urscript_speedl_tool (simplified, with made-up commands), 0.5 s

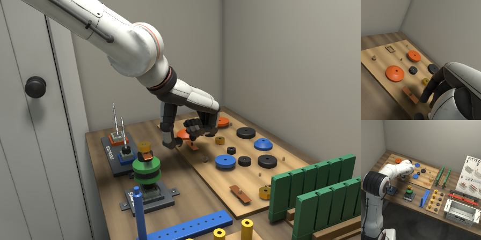R -1 330 649, -3 100 6, 79 -1 62, 12, tips 24 43 155, 25 90 157, 9 62 106, -14 57 94, -30 55 85. Camera 1228, -2 38 93, 100 5 0

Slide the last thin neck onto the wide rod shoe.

speedl(in_tool([-0.044, 0.062, -0.007, -0.04, 0.01, 0.55]), a=5)
rq_move(234)
set_thumb([0.000, 0.000, 0.000])
set_index([0.000, 0.000, 0.000])
set_middle([0.000, 0.000, 0.000])
set_ring([0.000, 0.000, 0.000])
set_little([0.000, 0.000, 0.000])
